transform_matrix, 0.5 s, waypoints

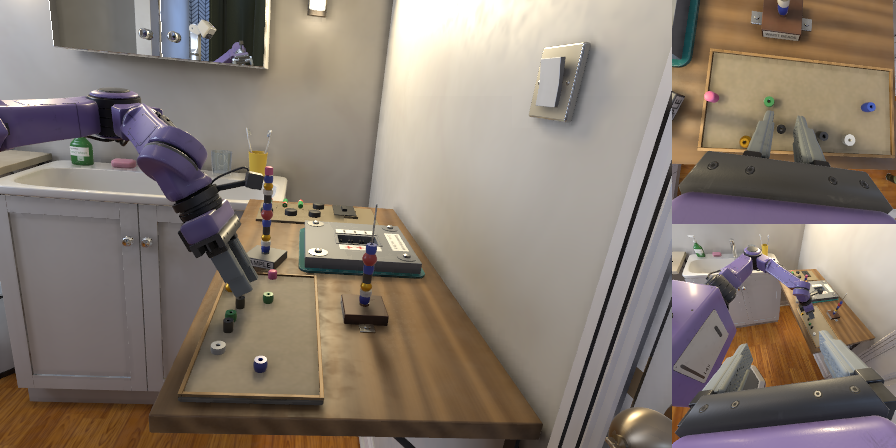R 366 -85 1278, -6 86 -50, 95 21 25, 94. L 514 379 917, 48 15 -86, 30 -95 0, 30. Camera 820 -150 1216, -29 91 -31, 94 33 9
right matrix: -0.320 0.946 -0.060 0.366 0.461 0.211 0.862 -0.085 0.828 0.248 -0.504 1.278; gripper: 0.094
left matrix: 0.823 0.302 0.481 0.514 0.260 -0.953 0.154 0.379 0.505 -0.001 -0.863 0.917; gripper: 0.030

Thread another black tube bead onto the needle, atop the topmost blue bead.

right matrix: -0.320 0.946 -0.060 0.366 0.462 0.211 0.861 -0.085 0.827 0.247 -0.505 1.278
left matrix: 0.821 0.302 0.485 0.513 0.262 -0.953 0.150 0.380 0.508 0.004 -0.861 0.890
